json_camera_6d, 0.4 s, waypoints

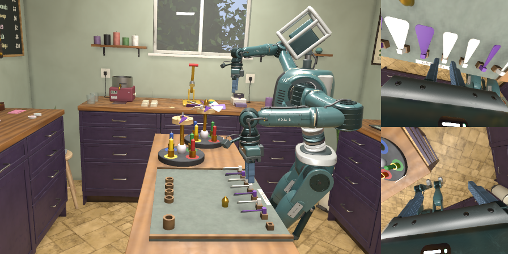R 260 -220 1865, -4 97 24, 24 -23 94, 110. L 203 173 1087, 6 97 23, -6 -22 97, 27. Base. Camera 1368, 4 -97 -24
{"right": {"position": [0.260, -0.220, 1.865], "rotation": [-0.969, -0.099, 0.227, 0.244, -0.225, 0.943], "gripper": 0.110}, "left": {"position": [0.203, 0.173, 1.087], "rotation": [-0.997, 0.068, -0.044, -0.058, -0.224, 0.973], "gripper": 0.027}, "base": [0.000, 0.000, 0.000]}

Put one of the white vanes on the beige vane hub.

{"right": {"position": [0.260, -0.220, 1.865], "rotation": [-0.969, -0.099, 0.227, 0.244, -0.226, 0.943], "gripper": 0.110}, "left": {"position": [0.203, 0.199, 1.094], "rotation": [-0.997, 0.063, -0.043, -0.057, -0.247, 0.967], "gripper": 0.027}, "base": [0.000, 0.000, 0.000]}
